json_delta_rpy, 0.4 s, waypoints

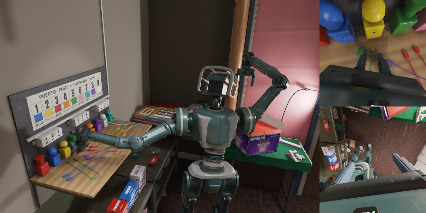R 303 -286 415, 0 0 -100, 0 -100 0, 110. L -8 894 55, 31 49 -81, 75 -65 -10, 30. Base. Camera -1227 399 827, 94 -4 -35, -4 -100 0

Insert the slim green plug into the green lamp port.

{"right": {"position": {"x": 0.0, "y": 0.2, "z": 0.1}}, "left": {"position": {"x": 1.4, "y": 2.8, "z": -34.9}, "rotation": {"roll": -3.3, "pitch": -4.5, "yaw": 1.5}}, "base": {"forward": 0.1, "left": 0.1, "turn_left": 0.0}}
